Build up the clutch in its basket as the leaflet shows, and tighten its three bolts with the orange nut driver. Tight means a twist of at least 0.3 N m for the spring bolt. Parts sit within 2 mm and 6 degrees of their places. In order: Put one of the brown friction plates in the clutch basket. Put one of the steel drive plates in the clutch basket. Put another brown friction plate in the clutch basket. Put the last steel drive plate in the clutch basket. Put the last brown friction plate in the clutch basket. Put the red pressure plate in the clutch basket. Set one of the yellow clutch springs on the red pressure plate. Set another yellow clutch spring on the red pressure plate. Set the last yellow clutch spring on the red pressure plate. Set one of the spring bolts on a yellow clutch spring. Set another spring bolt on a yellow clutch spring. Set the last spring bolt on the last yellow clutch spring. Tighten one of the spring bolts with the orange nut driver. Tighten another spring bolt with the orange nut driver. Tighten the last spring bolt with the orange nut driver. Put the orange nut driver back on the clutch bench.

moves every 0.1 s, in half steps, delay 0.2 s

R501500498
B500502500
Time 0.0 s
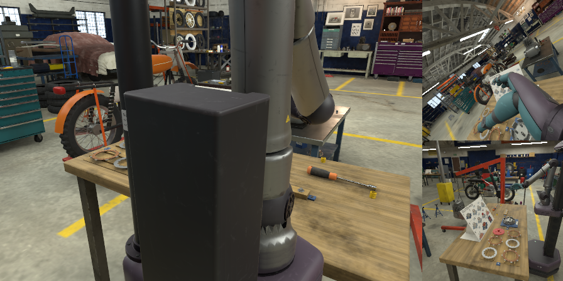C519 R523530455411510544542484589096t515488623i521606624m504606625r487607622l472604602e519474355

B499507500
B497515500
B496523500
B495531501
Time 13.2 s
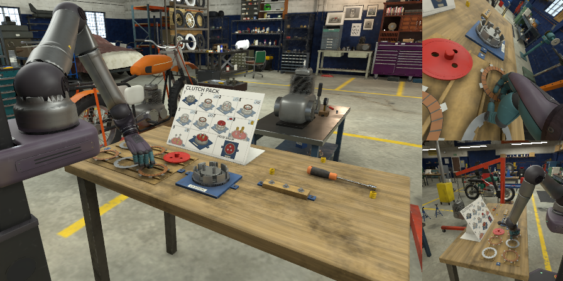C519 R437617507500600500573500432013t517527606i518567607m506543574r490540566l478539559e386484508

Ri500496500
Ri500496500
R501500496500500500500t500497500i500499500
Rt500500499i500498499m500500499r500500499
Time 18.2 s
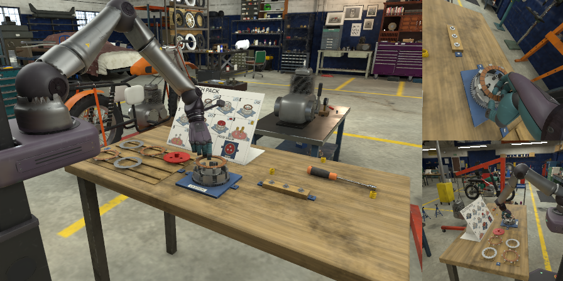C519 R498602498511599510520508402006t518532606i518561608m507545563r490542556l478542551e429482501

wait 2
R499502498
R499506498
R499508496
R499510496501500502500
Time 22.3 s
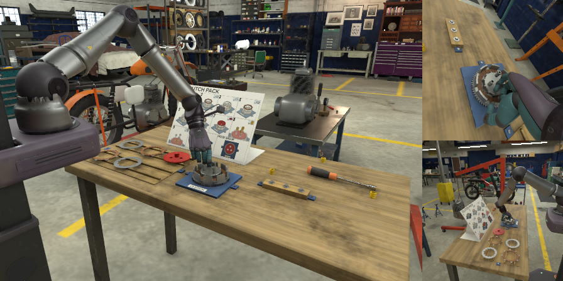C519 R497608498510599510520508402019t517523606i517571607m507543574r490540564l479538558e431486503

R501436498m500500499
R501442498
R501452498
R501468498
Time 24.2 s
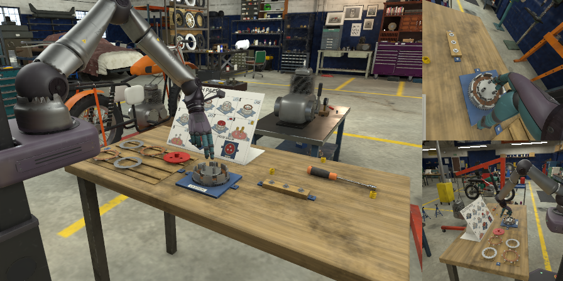C519 R497594498510599510520508402095t517490624i522605625m505595625r490540566l478539560e427476498

hold
R496498499t500507501i500494501m500493500
R480492503500494500500t500511501i500489501m500488500
R458486506500486500500t500515501i500486501m500488500
R420480516499474496500t500512500i500489500m500488500e431460492
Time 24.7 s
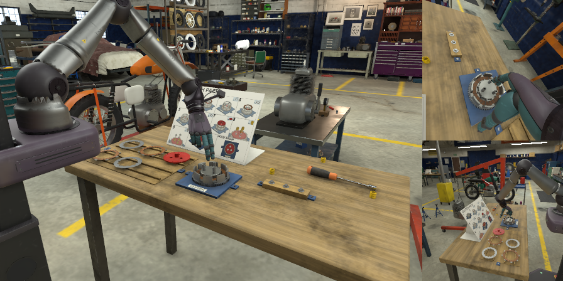C519 R497594498510599510520508402096t515490624i524604625m507604625r490540566l478539560e427476498

R382480524503462490500t499512500i500489500m500488500
R351486531507452483500t499513500i500489500m500488500
R332494532511448478500t500513500i500489500m500488500
R323504533513444479500t500511500i500489500m500488500
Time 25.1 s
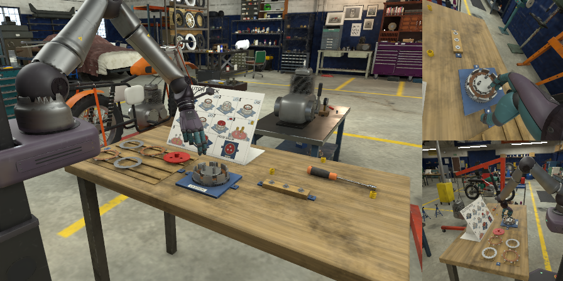C519 R487591500511599512531508405066t515507624i523587626m506588625r490540566l478539560e418471497

R323510533511444484500t500509500i500488500m500488500
R325518536499442496500t500508500i500494500m500495500e360494473
R328524539485442508500t500503500i500494500m500495500
R329532541470442516500t500504500m500497500
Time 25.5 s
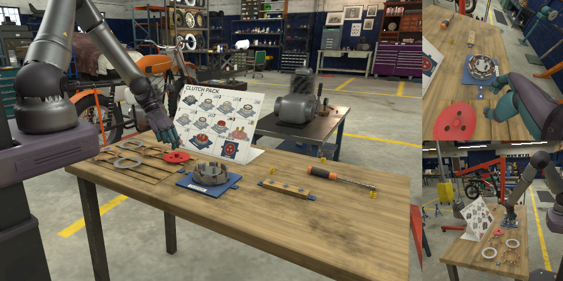C519 R461591507517596521559507419037t515521625i524573626m506572625r490540566l478539560e390466496

R331536542461442520500t500503499i500496499
R336538541459444517500t500500499i500499500
R344534540465448513500t500501500
R370528530475456507500
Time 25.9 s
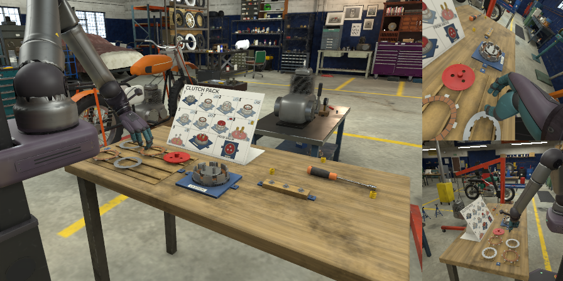C519 R433596514506599513581503441026t515526624i523567626m506567625r490540566l478539560e377466493

R402520521484468504500
R441512510493480502500e483510501
Re496504501
R489502501499496502500
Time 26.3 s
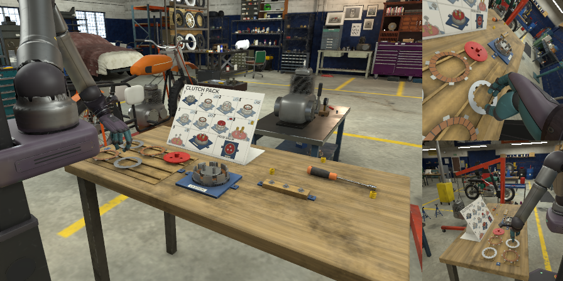C519 R411601520499600497593500463025t515527624i524567626m506567625r490540566l478539560e369470493

R498500499
hold
hold
R501504498
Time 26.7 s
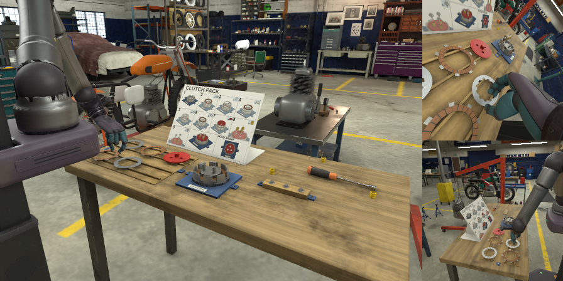C519 R407602520499600496595500467025t515527624i524567626m506567625r490540566l478539560e369470493

R502512499
R503526497
R503538497
R501542496
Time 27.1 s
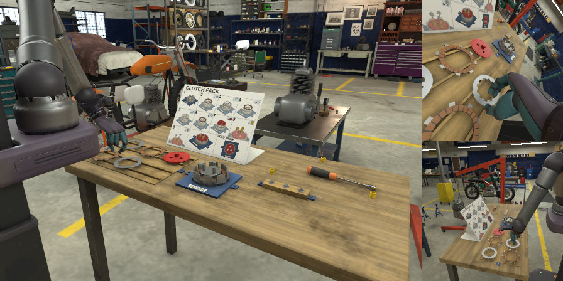C519 R407603521498600496595500467025t515527624i524567626m506567625r490540566l478539560e369470494

R501540498
R501532498
R501526498
R501520498
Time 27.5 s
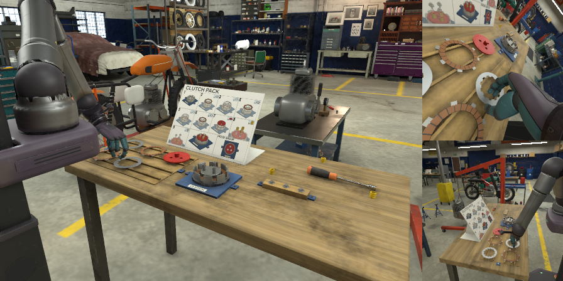C519 R407609520498600496595500467025t515527624i524567626m506567625r490540566l478539560e367476497

R501514496
hold
hold
hold
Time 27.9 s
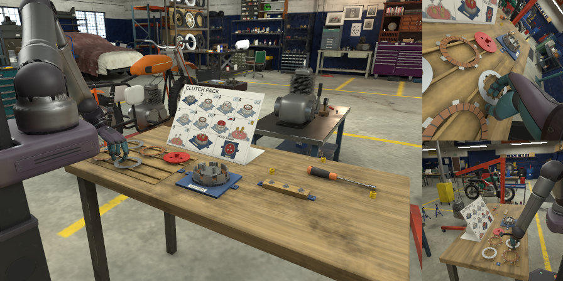C519 R408613520498600496595500467025t515527624i524567626m506567625r490540566l478539560e367479499

Rt500505500i500494500m500495500
hold
Rt500505500i500493500m500495500
Rt500504500i500493500m500495500
Rt500504500i500493499m500495500
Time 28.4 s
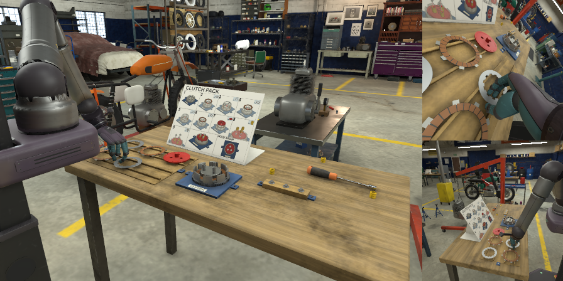C519 R408613520498600496595500467017t515531624i524563626m506564625r490540566l478539560e366479500

Rt500499500i500497499m500495500
Rm500494500
Rt500504499i500497499m500499499
Rt501514497i499494499m500497498r500501499l501500499
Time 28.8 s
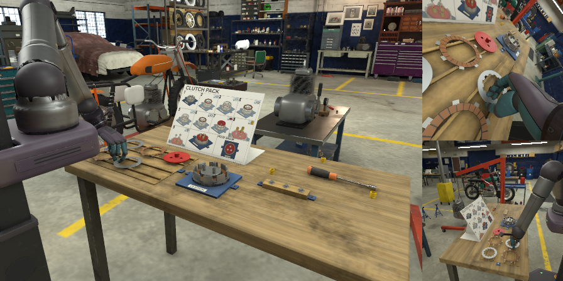C519 R408613520498600496595500467012t515531625i524558626m506559626r490540566l478539560e366479500

Rt502522493i498491497m499494496r500500497l501500497
Rt503525491i497489496m499491496
Rt502516494i498491496m500496498r500500497l501500497
Rt502510497i499494498r500500497l500500498
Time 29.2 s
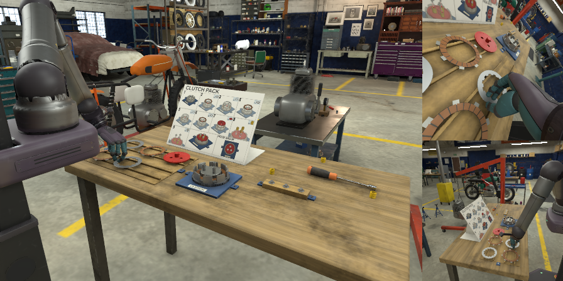C519 R407613520498600496595500467006t514535624i524556626m506555624r490540565l479539558e367479499

Rm500495497r500500497l500500498
Rt502512496i499495498m499494497r500500497l500500498
hold
Rt502514495i498494498m499493497r500501498l500501498
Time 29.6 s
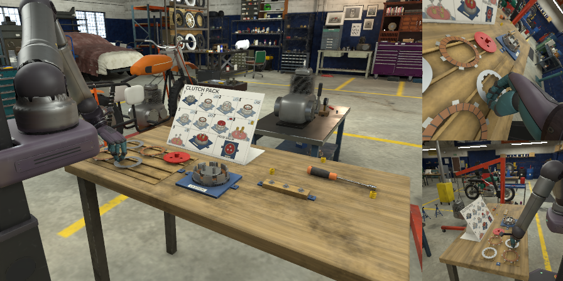C519 R408612520498600496594500467000t515540623i523552624m506555625r490540561l479539555e367479499

Rt503515494i498493497m500493496
R501502498
R501498498t503516493i499492497m500492496r499501499l500501499
R501492498
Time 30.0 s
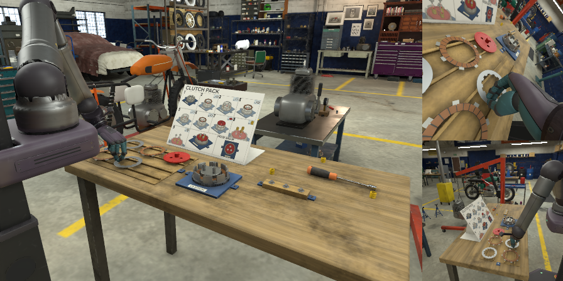C519 R408612520498600496594500467000t514540623i523552624m506555625r490541558l479540553e367479499

R501484498
R501474496r500501499l500501499
R501466496
R501458496
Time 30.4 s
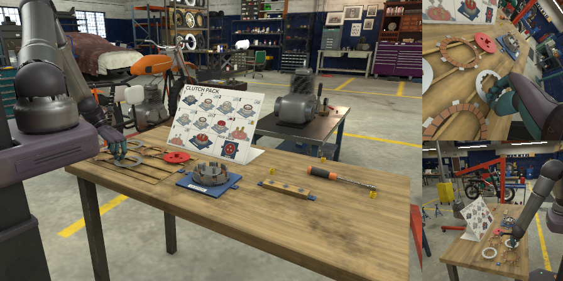C519 R408611521498600496595500467000t514540623i524552625m507555625r490541557l478541552e367478499

R501454498r500501499
R501458498
R501466498
hold
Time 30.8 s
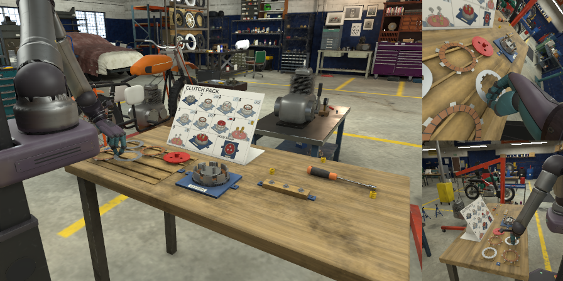C519 R408605521498600496595501467000t514540623i524552625m507555625r490542556l478542551e368473496

hold
hold
hold
R515494492500504500500
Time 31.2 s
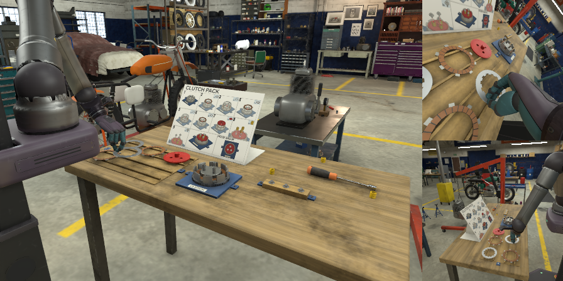C519 R408602521498600496595500467000t514540623i524552625m507555625r490543556l478542551e369470493

R533492489501512498500
R562486481504522499500
R582482476509530497500
R596476470518534497500
R601474467523536492500e537480496
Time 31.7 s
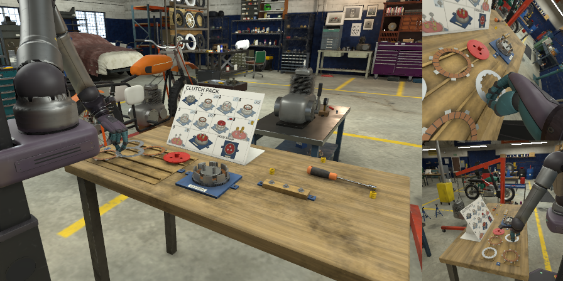C519 R412601519498600497593500462000t514540623i524552625m507555625r490543556l478542551e371470494

R602474465528536491500e531482495
R602474465529536488500e523486494
R599474467529536486500
R599472469529538486500
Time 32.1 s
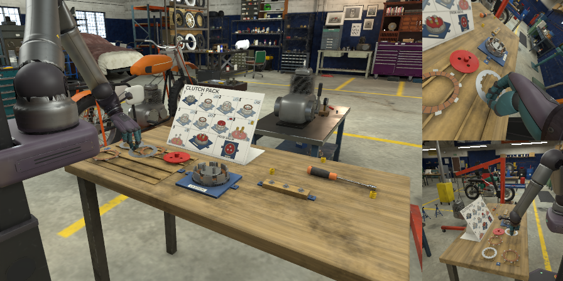C519 R427597515502600508584503446000t515540623i524552625m507555625r490543556l478542551e377466493

R599474469527538485500
R599476469520538487500
R600480471509536492500
R602484472498536499500
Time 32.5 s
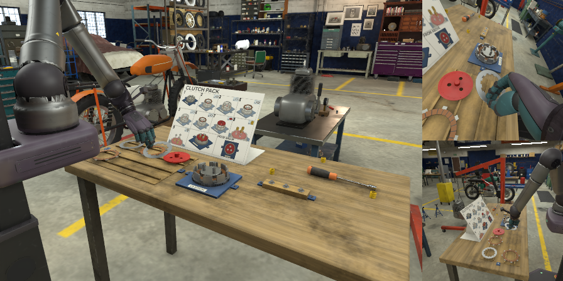C519 R443593511512597522572507430000t515540623i524552625m507555625r490543556l478542551e380465493

R605488475489536509500
R607490475483538516500
R607492475479538521500
R607492475481538523500e632524512
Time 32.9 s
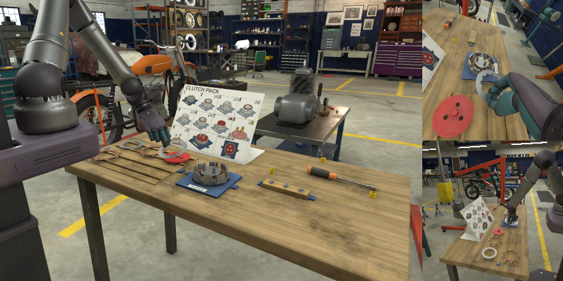C519 R460591507518596520556507418000t515540623i524552625m507555625r490543556l478542551e390466496

R608496474480536525500
R608500474482536524500
R609516472487538521500
R606530473491538516500
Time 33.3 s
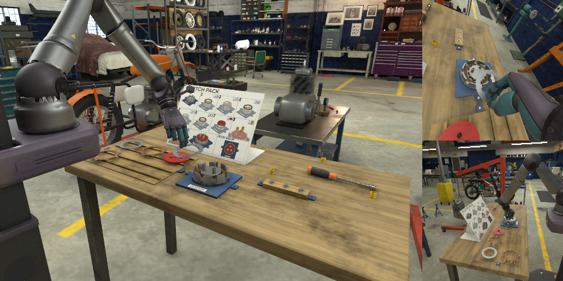C519 R477590502509599506537503407000t515540623i524552625m507555625r490543556l478542551e410469498

R591538475495532511500
R571536479498524506500
R542526485
hold
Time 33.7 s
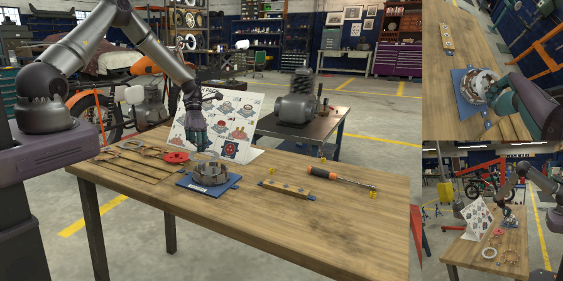C519 R493594498499600499517499402000t515540623i524552625m507555625r490543556l478542551e429480500

hold
R502500499501502498500
hold
R501498498
